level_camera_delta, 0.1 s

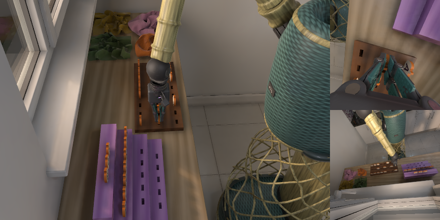R -18 954 972, 0 100 0, -100 0 -7, 7. Camera 1026, 1 69 72, 100 -1 0

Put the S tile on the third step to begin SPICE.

R495479463500500500493
